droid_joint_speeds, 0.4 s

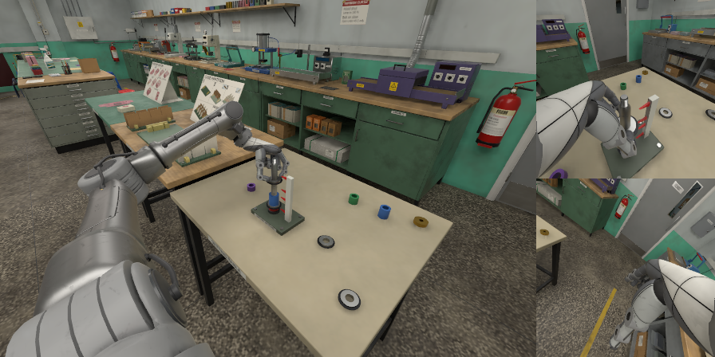R joints 70 77 -28 102 -101 96 -142, 578 -310 1108, 0 0 -100, 100 0 0, 104, tips 9 -10 133, 25 112 135, 7 113 135, -11 113 131. L joints 14 79 4 88 114 -74 -2, 555 542 907, -14 -51 -85, -97 26 0, 20, tips 15 -25 123, 17 -74 124, 7 -49 68, -11 -47 60. Torso joints 589. Base. Head 49 32. Camera 113 69 1310, 56 64 -53, 75 -66 0

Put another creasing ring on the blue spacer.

[0.01, 0.00, 0.00, 0.00, 0.00, 0.00, 0.00, 0.00, 0.000, 0.000, 0.000, 0.000, 0.000, 0.000, 0.000, 0.000, 0.000, 0.000, 0.000, 0.000, -0.07, -0.10, -0.07, -0.02, -0.06, 0.09, -0.11, 0.95, 0.000, 0.000, 0.000, 0.000, 0.000, 0.000, 0.000, 0.000, 0.000, 0.000, 0.000, 0.000, -0.002, 0.000, 0.000, 0.000, 0.00, 0.00]
